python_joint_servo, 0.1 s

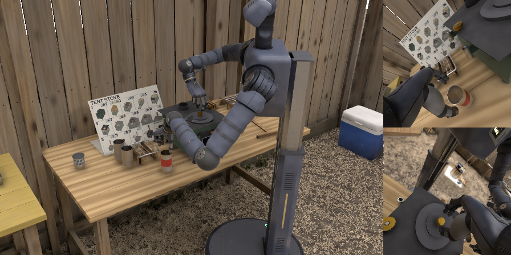R joints 46 65 -59 121 108 -85 -80, 318 -221 985, -2 0 -100, -64 77 1, 32, tips 15 23 124, 24 70 125, 6 70 125, -10 40 66, -22 39 59. L joints 34 23 -61 102 33 -62 13, 468 -17 862, 0 0 -100, -64 77 0, 72, tips 15 -3 124, 24 -90 125, 6 -90 125, -10 -40 66, -21 -40 59. Torso joints 780. Base. Camera 214 1640 1836, 7 -88 -46, -100 -8 1
right.servo_j([0.807, 1.142, -1.021, 2.111, 1.883, -1.477, -1.405])
right.gripper.move(0.032)
right.move_thumb(0.015, 0.023, 0.124)
right.move_index(0.024, 0.070, 0.125)
right.move_middle(0.006, 0.070, 0.125)
right.move_ring(-0.010, 0.040, 0.066)
right.move_little(-0.022, 0.039, 0.059)
left.servo_j([0.600, 0.405, -1.072, 1.774, 0.583, -1.074, 0.223])
left.gripper.move(0.072)
left.move_thumb(0.015, -0.003, 0.124)
left.move_index(0.024, -0.090, 0.125)
left.move_middle(0.006, -0.090, 0.125)
left.move_ring(-0.010, -0.040, 0.066)
left.move_little(-0.021, -0.040, 0.059)
torso.move(0.780)
base.move(0.000, 0.000, 0.000)

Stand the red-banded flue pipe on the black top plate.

right.move_index(0.024, 0.071, 0.125)
right.move_middle(0.006, 0.071, 0.125)
right.move_ring(-0.010, 0.041, 0.066)
right.move_little(-0.021, 0.039, 0.059)
left.servo_j([0.576, 0.398, -1.084, 1.726, 0.565, -1.022, 0.205])
